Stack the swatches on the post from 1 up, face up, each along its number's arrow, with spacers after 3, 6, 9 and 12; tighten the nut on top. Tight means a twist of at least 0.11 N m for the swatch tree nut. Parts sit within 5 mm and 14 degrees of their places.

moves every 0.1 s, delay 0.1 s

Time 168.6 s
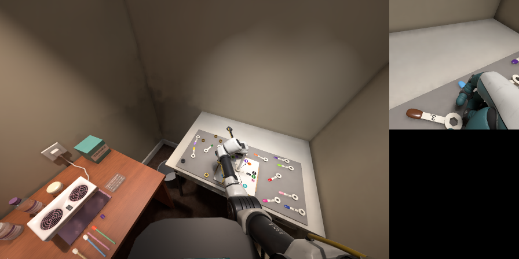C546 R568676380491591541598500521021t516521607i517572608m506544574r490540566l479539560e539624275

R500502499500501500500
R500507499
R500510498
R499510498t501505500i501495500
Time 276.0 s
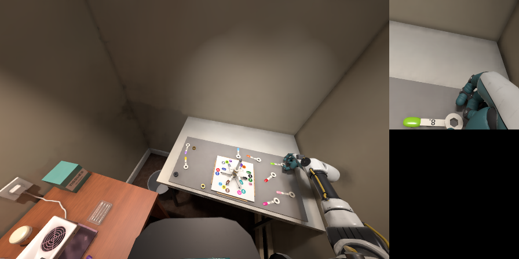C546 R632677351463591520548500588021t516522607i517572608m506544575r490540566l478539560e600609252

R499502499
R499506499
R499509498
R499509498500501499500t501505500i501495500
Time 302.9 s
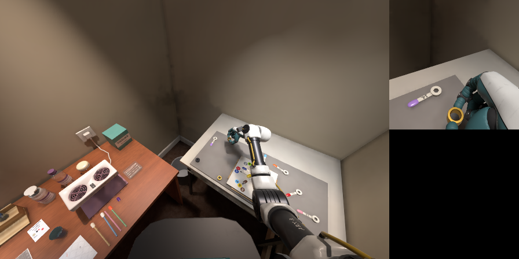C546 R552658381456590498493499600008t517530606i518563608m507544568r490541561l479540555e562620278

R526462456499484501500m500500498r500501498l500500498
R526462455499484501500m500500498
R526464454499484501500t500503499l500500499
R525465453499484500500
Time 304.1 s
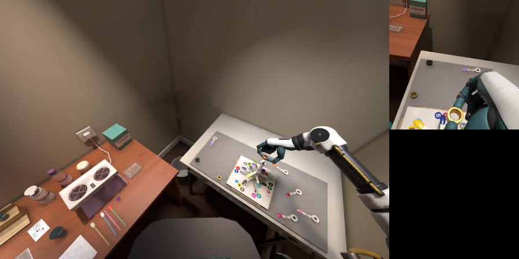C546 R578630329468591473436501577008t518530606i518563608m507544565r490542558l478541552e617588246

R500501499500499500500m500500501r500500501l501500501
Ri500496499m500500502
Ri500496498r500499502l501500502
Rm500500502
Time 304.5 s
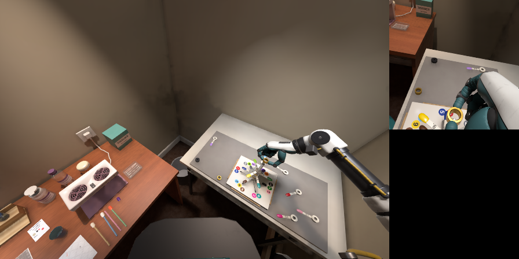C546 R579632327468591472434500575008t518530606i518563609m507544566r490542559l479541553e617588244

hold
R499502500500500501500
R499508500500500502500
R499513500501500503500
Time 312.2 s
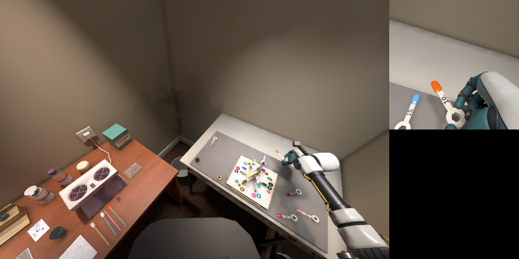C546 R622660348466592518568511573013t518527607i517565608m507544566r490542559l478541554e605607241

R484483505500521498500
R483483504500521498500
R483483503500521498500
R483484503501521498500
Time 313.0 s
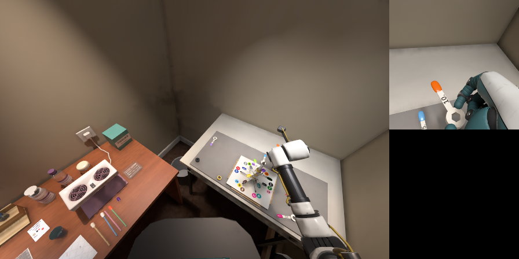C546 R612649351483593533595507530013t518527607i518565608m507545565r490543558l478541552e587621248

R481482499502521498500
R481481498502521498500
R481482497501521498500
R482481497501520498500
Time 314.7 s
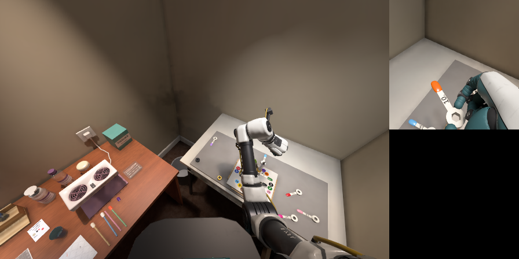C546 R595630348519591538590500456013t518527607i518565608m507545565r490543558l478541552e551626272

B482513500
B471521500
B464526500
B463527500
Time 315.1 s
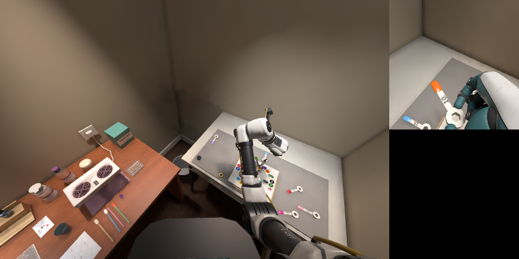C546 R594631346518591538590500456013t518527607i518565608m507545565r490543558l478541552e549626269

B468523500
R502501504 B478516500
hold
hold
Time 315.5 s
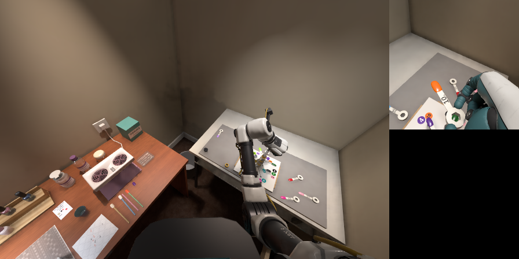C545 R595629349519590539590500456013t518527607i518565608m507545565r490543558l478541552e553626273

hold
hold
hold
hold
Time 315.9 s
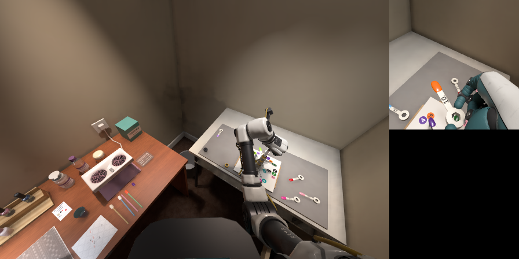C546 R595631348518591538590500456013t518527607i518565608m507545565r490543558l478541552e551625271

hold
hold
hold
hold
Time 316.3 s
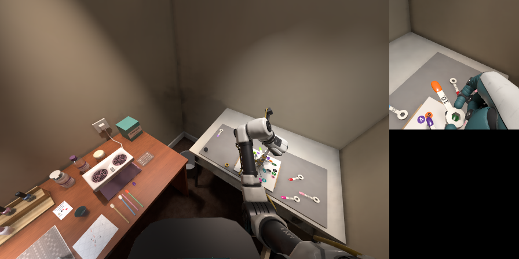C546 R595630348519591538590500456013t518527607i518565608m507545565r490543558l478541552e551626272

hold
R498503500500499499500
R497509501500498499500
R497514501500498499500
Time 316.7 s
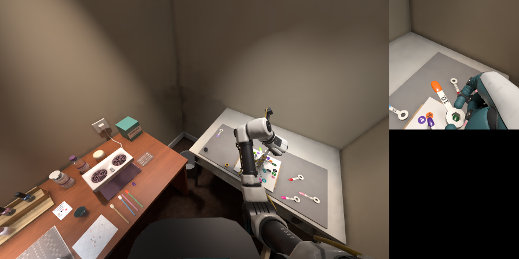C546 R595631348519591538590500456013t518527607i518565608m507545565r490543558l478541552e551626271

R498514500
R499512500
R499510499
R499511499
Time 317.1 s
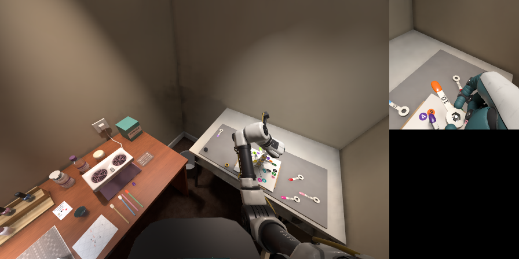C546 R594636349519590538591499458013t518527607i518565608m507545565r490543558l478541552e550627269

R499515499
R499521499
R499525500
R499524499
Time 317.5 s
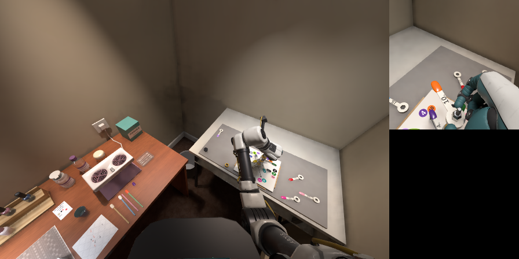C546 R594643349519590538591499458013t518527607i518565608m507545565r490543558l478541552e550628267

R499518499t499502499i500496498
R499510499t500501500i500499500
R499504499t500499500i500501500
Rt500496500i500503500
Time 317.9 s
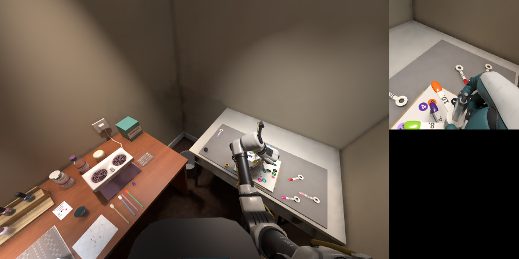C546 R594650349519590538591499458013t518527607i517565608m507545565r490543558l478541552e550629265

Rt500494501i500505500
Rt499494500i499507500m500499504r500498503l500500502
Rt499498499i499504499m500499507r500498504
Rm500499507r500500504l501499505
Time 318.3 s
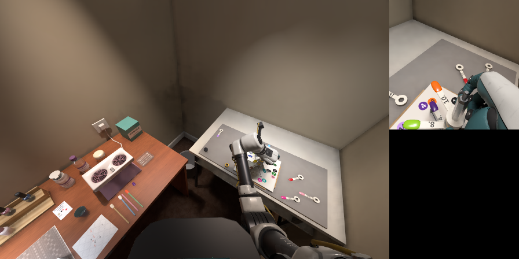C546 R594651349519590538591499458022t518521608i517571608m507545566r490542558l478541553e550629264

R498494498m500500505r500500504
R497487495t500501500l500500503
R493479488m499500502r500500502l500500502
R490473479r500500502
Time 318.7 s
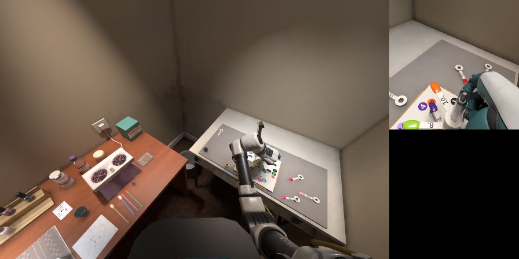C546 R594649348519590538591499458022t517521606i517572607m507544573r490541564l479540558e549629264

R491475475500496501500
R499484477499488502500r500499501l500499501
R509495482498482503500r500499501
R517501487498479502500
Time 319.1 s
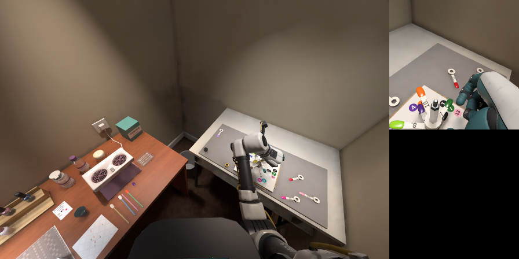C546 R592641340515591539593500463021t517522606i517572607m506544574r490541565l478539559e550631258

R521505491498479502500l501500500
R524507495498479502500
R526509498498479502500
R529510501498479502500
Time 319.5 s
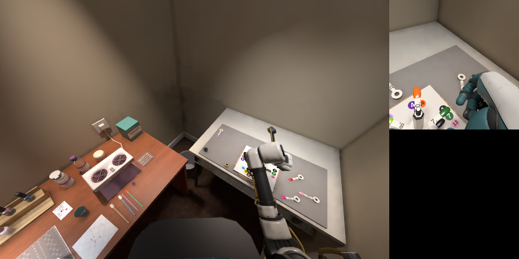C546 R599643337502592539599503490021t517522606i517572607m506544574r490540566l479539559e566631247

R531512503497479502500
R533512505497479502500
R534514506497479502500
R535514506498479502500
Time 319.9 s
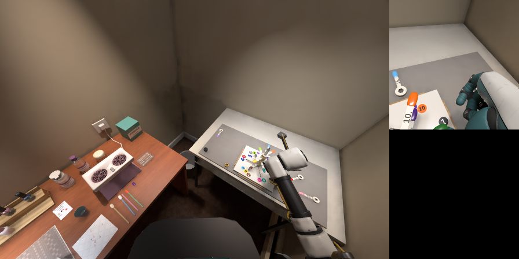C546 R610648338489593534598505518021t517522606i517572607m506544574r490540566l479539559e589621238

R536515504499480503500
R536515502499480503500
R537517500500479503500
R536518499501479503500
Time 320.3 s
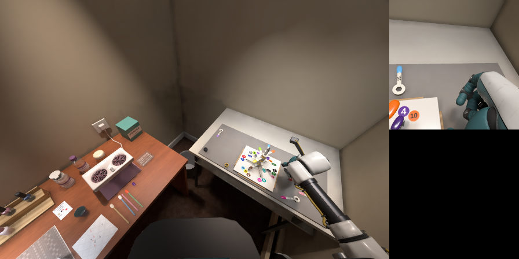C546 R621654339478594528591509540021t517522606i517572607m506544574r490540566l479539559e606606234

R536519496502479502500
R535520493503480501500
R532520490504480500500
R528520488505482500500
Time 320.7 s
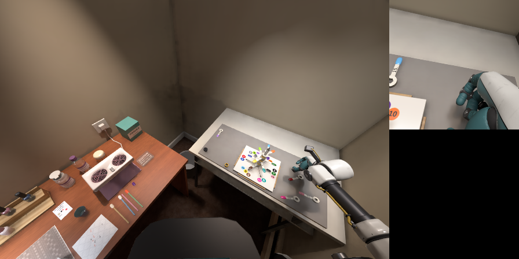C546 R636663338467592520574512567021t517522606i517572607m506544574r490540566l479539559e612598234

R523519488506483499500
R518521488506485499500
R512520490506487498500
R507517492506489498500
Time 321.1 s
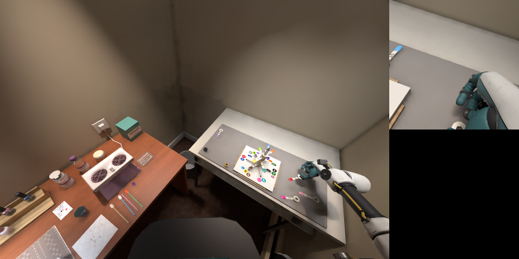C546 R646671334463591519557506582021t517522606i517572607m506544574r490540566l479539559e612597238

R503511494505492498500
hold
hold
hold
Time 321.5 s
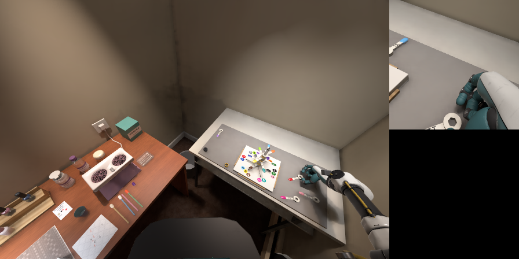C546 R648676331462590520548500588021t517522606i517572607m506544574r490540566l479539559e611599241

R498498500
hold
R498501500
R498505500
R497509500
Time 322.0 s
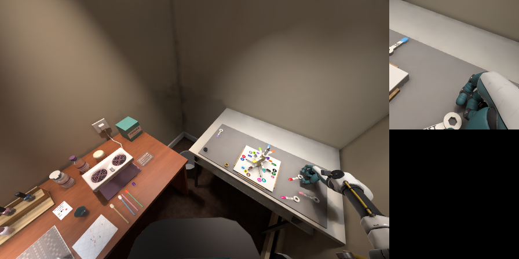C546 R648677331462590520547500588021t517522606i517572607m506544574r490540566l479539559e611599242

R497510500t500501500i500499500
R498508500499500499500t500505500i500495500
R498504500
Ri500495500
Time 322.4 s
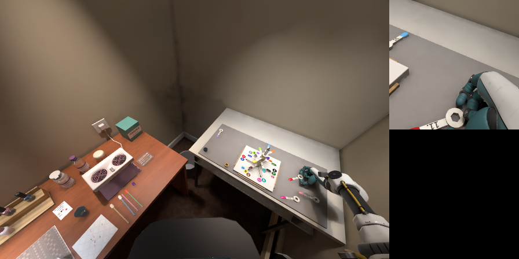C546 R648681331462590520547500588019t517523606i517571607m506544574r490540566l479539559e608602244

R498499499i500495500
hold
Rt500498500i500499500
Rt500501499i501498499m500500498r500500498l500500499
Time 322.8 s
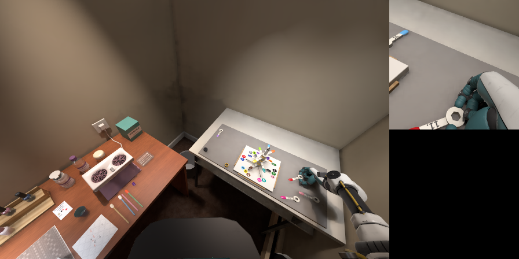C546 R648681331463591520547500588014t517526606i517567608m506544574r490540566l479539559e608602245

Ri501497498m501500497r500500497l500500497
Rt500504499i501496499m501500497
R498497500i500496499m500500497r500500497l501500497
R499494500m500500497r500500497l501501498
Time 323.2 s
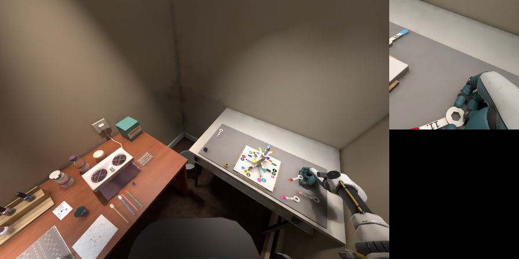C546 R648682331463591519547500588013t517527606i518566607m507544571r490540563l479539557e608602245

R499489500m500500497l501501498
R499481500t500501499m500500497r500501497l500501498
R497474501499500500500i501497499r500501498
R491466505494502500500r500501499
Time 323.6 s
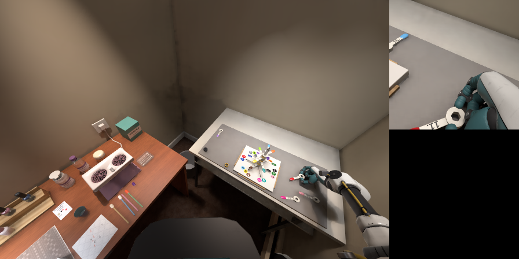C546 R648677331463591519547500588013t517527606i517566608m506544567r490541560l479540554e610600242

R485460510489504499500t500501500m500500501l500500501
R475457514486505498500i500497499r500501501
R468456516486507497500
R460457514487509496500t500502499i500496499
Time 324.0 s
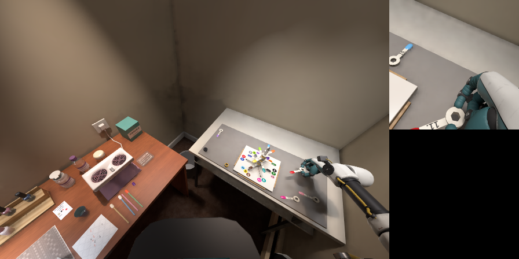C546 R642664335465593508552512585013t517527607i518566608m506544568r490541560l479540555e614594238

R453458511489511495500t500504498i501495498m500501499r499500499l500500499
R448462504492511494500m500501498r499500498l500501498
R445465499494512494500
R444467494497512495500m500500498r500501498
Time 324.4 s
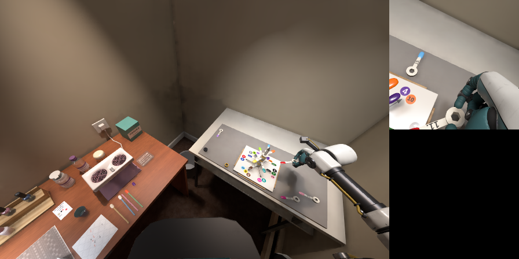C546 R624649338473596500564518575013t518527607i518566608m506545566r490541559l478541553e616592237

R444468492500513495500
R448467494504514496500
R451466498508517498500
R461467505510518500500
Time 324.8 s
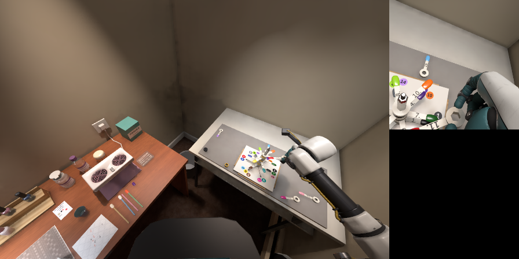C546 R605636335480598507577512562013t518527606i518566608m506544565r490542558l478541553e610600237

R469472512512518501500
R479482519512517501500
R485492523511517501500
R490502523510516501500
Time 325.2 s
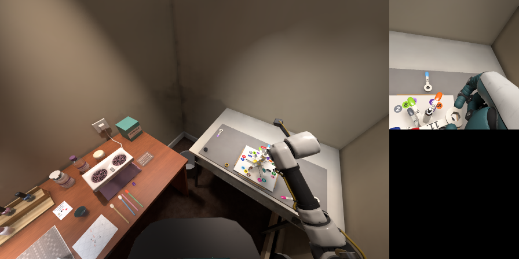C546 R595627340483595527590504543013t518527606i518566608m506544565r490542558l478541553e591619246

R494509520509515500500
R496513515507512500500
R497512510505509499500t500502499
R497508505503506499500i500496499m500500501r500500501
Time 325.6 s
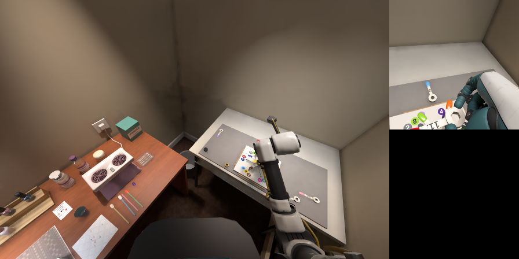C546 R594630348489591539597501526013t518527606i518566608m506544565r490542558l478541553e573627253

Rm500500502l501499501
R499500500501501500500r500499502
Rm500500502l501499502
hold
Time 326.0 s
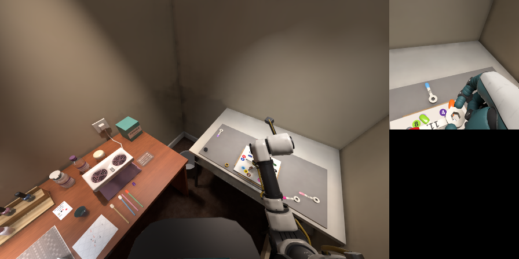C546 R594632349491591541597500522013t518527607i517566608m506544567r490542559l479540554e568629253

R499500500
R498506499500499501500
R498512499500499502500
R499513499
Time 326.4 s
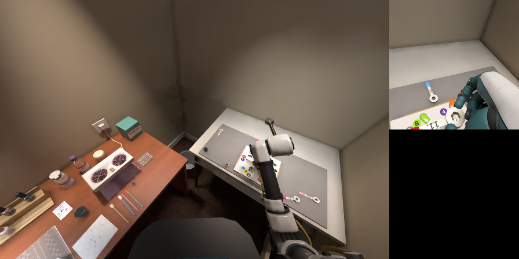C546 R593634349490590541597501523013t518527607i517566608m506544568r490541560l479540555e569629253

R499512499
R499511500
R499513500
R499519500
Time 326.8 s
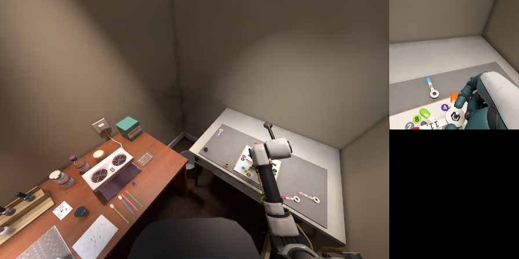C546 R593639349489590541597502523013t518527607i517566608m506544568r490541560l479540555e568629250

R499523499
R499521499
R499515500t500501500i501497499
R499509500t500501500i500499500
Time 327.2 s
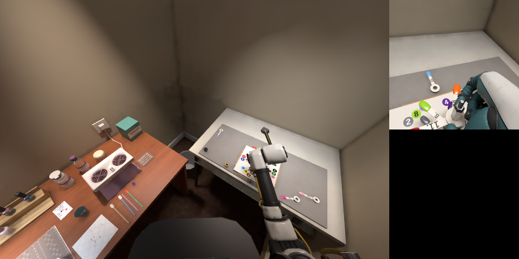C546 R593647349489590541597502523013t518527607i517566608m506544568r490541560l479540555e567630247

Rt500498500i500502500
Rt499496501i499504500
R499499500t499494501i499506500m500500501r500500501
Rt499496499i499505499m500499503r500500502l500500502
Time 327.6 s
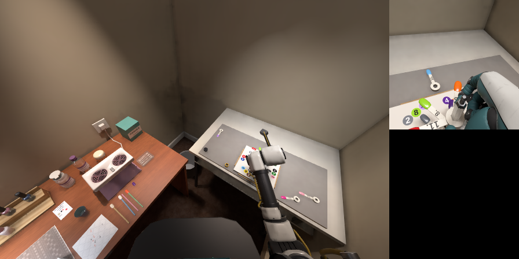C546 R593649349489590541597502523017t517524607i517569608m506544568r490541560l479540555e566631247

Rm500499505l500499504
Rt500500499r500500502
R499493497m500500503r500500502l500500502
R500486494i500499500r500500502l500500501
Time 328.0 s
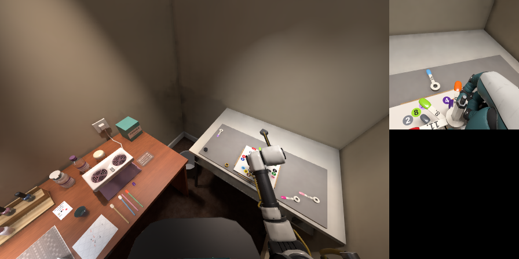C546 R593649349489590541597502523022t517521606i517573607m506543573r490541563l479539558e566631247

R502478485500500499500m500500501r500500502l500500501
R505473477500500498500m500500501
R508477471500506498500
R511486470500513499500r500499501
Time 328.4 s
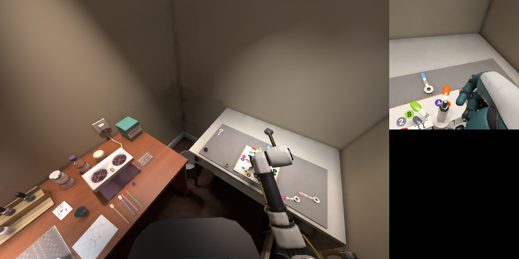C546 R595641343490590542597500523021t517521606i517572607m506543574r490541565l478539559e571630243

R514497471499518500500
R516505473499520500500r500499501
R518511475499521500500
R520516475499522500500
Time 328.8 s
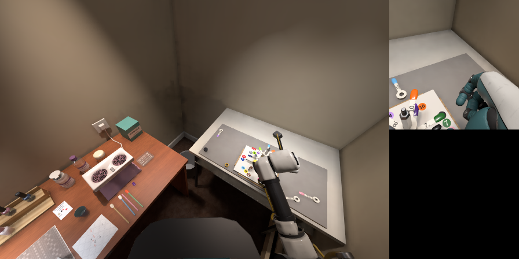C546 R601641332500591542600500500021t517521606i517572607m506543574r490540566l478539559e575629238

R520518476500521500500
R520520476500521500500
R520521476499521500500
R520521476499521500500
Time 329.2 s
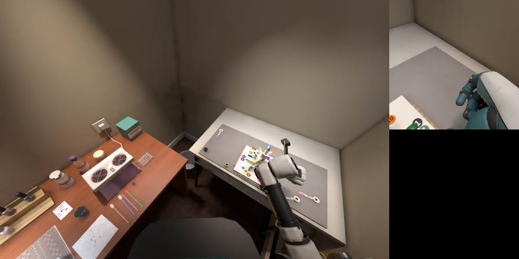C546 R610648323511591541596501472021t517521606i517572607m506543574r490540566l478539559e577628233

R520523477499521499500
R519523478500521499500
R519524479499521499500
R518525479500521500500
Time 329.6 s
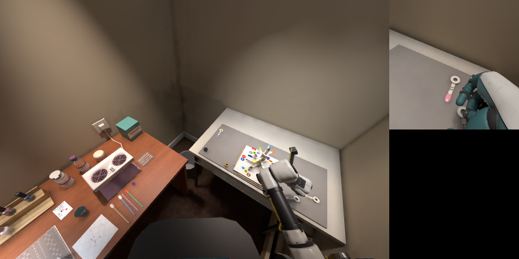C546 R618657314522591536585500447021t517521606i517572607m506543574r490540566l478539559e579627231

R517526480500521500500
R516526481500521499500
R513526484499520500500
R510525487500518500500
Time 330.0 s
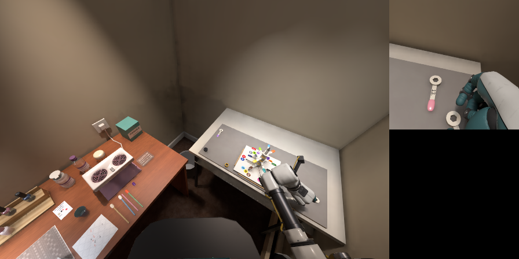C545 R625668306532591528567499426021t517521606i517572607m506543574r490540566l478539559e580626232

R506520491500514500500
R504515494500510500500
R501508498500506500500
R500503499
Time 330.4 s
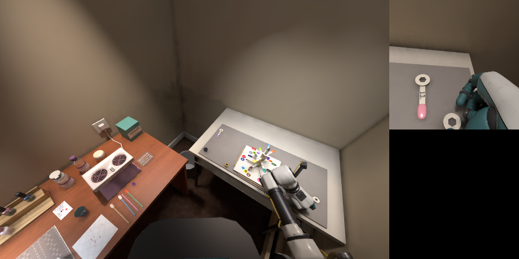C546 R628676302536591522553500415021t517521606i517572607m506543574r490540566l478539559e579627236

hold
hold
R499503500500499500500
R499508501
R499511501
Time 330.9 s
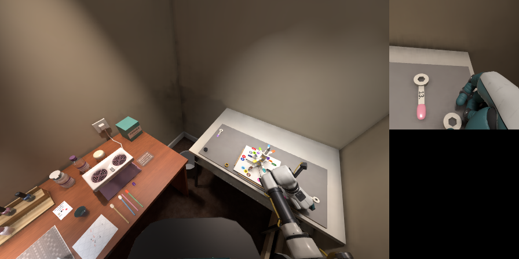C546 R628677302536591522552500415021t517521606i517572607m506543574r490540566l478539559e579627237

R499509501t501505500i501495500
R499506501
R499503500
Rt500502500i500495500
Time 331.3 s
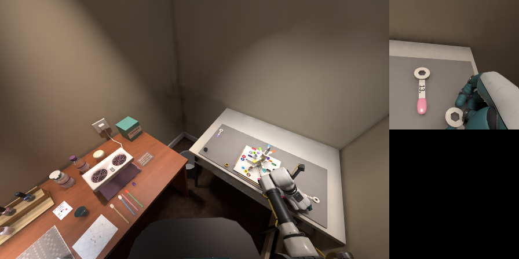C546 R628681302536591522553500415016t517525607i517568607m506543574r490540566l478539559e577628237

Rt500502500
Rt499498500i500499500
Rt499501499i500498499m500500498r500500498l501500499
Rm500500497r500500497l501500497
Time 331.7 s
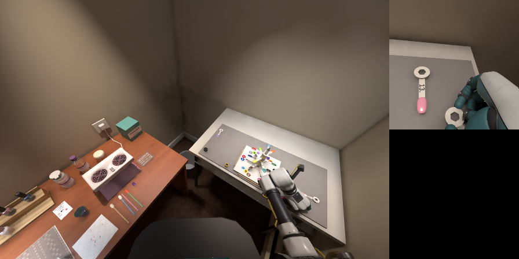C546 R628681302536591522553500415014t517526607i517566608m506543574r490540566l478539559e577628237

Rt500504499i500496499m500500497
Ri501496499m500500497r500500497l501500497
Rt501504499m500500497r500500497l500500498
Rm500500497l500500498
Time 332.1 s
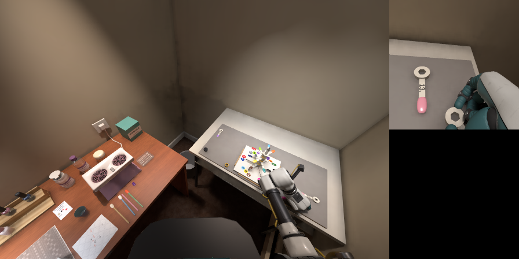C546 R628681302536591522553500415013t517526606i517565608m506543571r490540563l479539556e577628237

R500495500t500503499m500500497r500500497l500501498
R500491500m500500497r500501498
R500483501
R499478501500498500500i500495498m500501498r500501499l500501499
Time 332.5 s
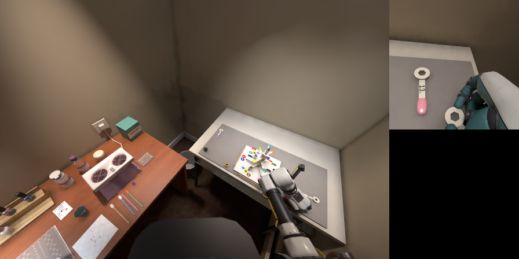C546 R628680302536591522553500415012t518527607i518565608m506543567r490540559l479540554e577628237

R497473504500493500500
R494471507500488500500
R491468513500483500500m500500499r499501499l500501499
R489467517500480500500
